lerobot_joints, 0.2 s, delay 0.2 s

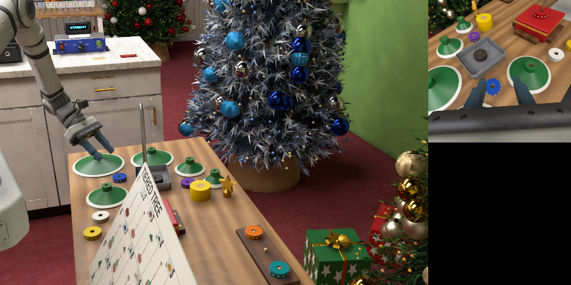R joints -56 65 89 -50 65 -26, 467 332 822, 40 -66 -64, -86 -51 0, 48. Torso joints 572. Camera 83 -911 1429, 49 77 -41, 84 -54 0
{"j1.pos": -56.4, "j2.pos": 64.5, "j3.pos": 89.2, "j4.pos": -50.3, "j5.pos": 64.6, "j6.pos": -26.1, "grip.pos": 44, "t1.pos": 572.5}

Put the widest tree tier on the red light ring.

{"j1.pos": -60.2, "j2.pos": 73.3, "j3.pos": 67.3, "j4.pos": -44.1, "j5.pos": 74.7, "j6.pos": -34.9, "grip.pos": 44, "t1.pos": 572.4}
